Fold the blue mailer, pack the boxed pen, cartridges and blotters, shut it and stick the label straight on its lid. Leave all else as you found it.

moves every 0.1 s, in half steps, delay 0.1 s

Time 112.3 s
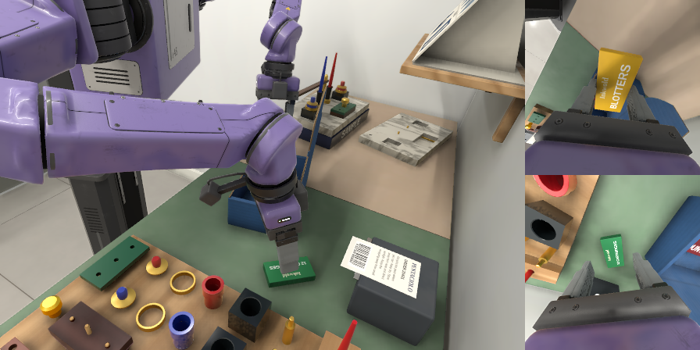C535 R521600344520598505476500597071e435527308 L518589426501598480600500505054e522502514

R498500500500500500500 L486524365498546500500e508554377
L492520390498536500500e500546403
L496512430498522500500e497532442
R500498502
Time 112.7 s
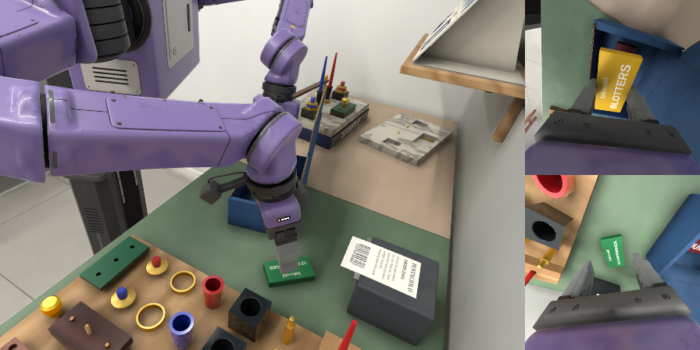C535 R521600344520598504477500597071e435527308 L516593403495598481598501478054e524511492

hold
hold
L502500500498500498500
L502500498
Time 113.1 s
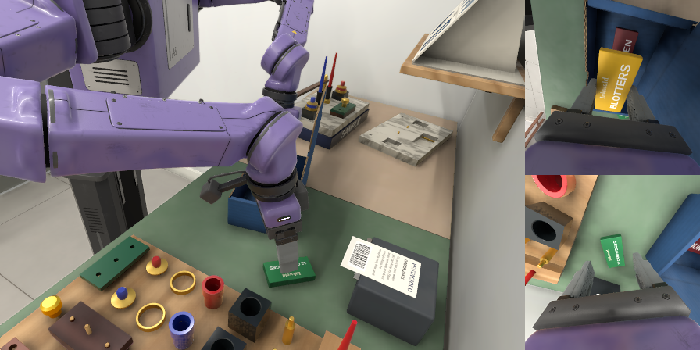C535 R521600344520598504477500597071e435527308 L515594399494598481596501473054e524513489

hold
hold
hold
R500524502 L504528499
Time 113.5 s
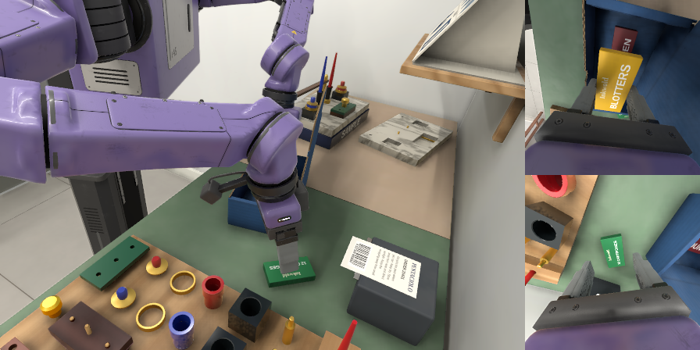C535 R521600344520598505477500597071e435527308 L516594398495598480596500473054e524513489

R505550503 L510554499
R505572503 L514576498
R507574503 L514576498e502550490
R505564503 L508564499
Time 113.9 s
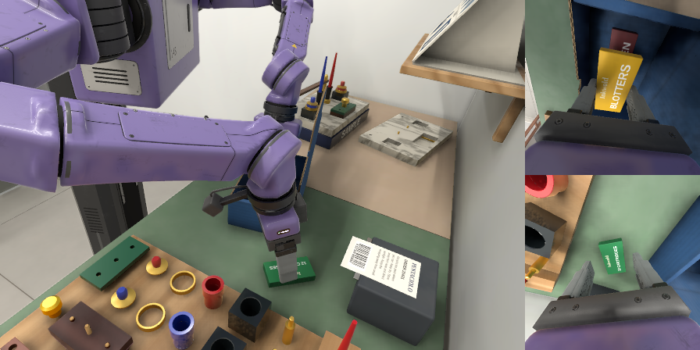C535 R521608345520598504477500597071e438527307 L517603398494598480596500473054e524517487

R505548503500500500500 L502548500
R502530502 L500528500
R500514500500500500497 L500514500500500500512
L500504500
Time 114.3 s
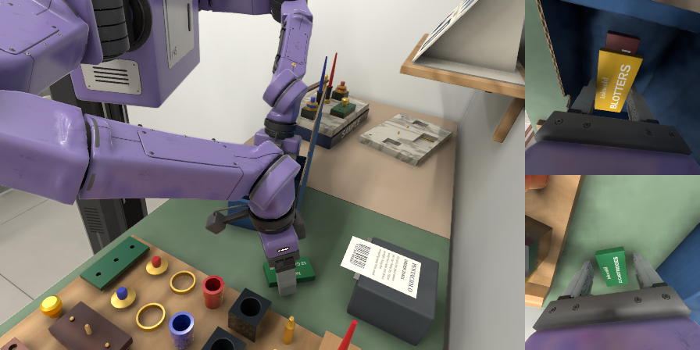C535 R522616345520598505477500597071e443528307 L518610398495598480596500473054e524523486

R500500500500500500497
hold
R500498502500500500497
hold
